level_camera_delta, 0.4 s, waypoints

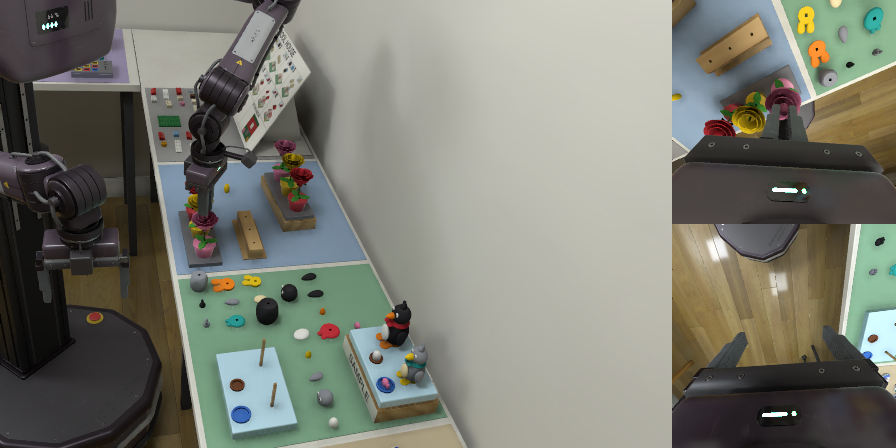R -297 802 804, 0 100 0, 97 0 26, 110. L -148 832 1128, 0 100 0, -24 0 -97, 11. Base. Camera 975, 10 59 80, 99 -16 0

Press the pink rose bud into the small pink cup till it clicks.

R500500500 L500505500500500500489 B500500500
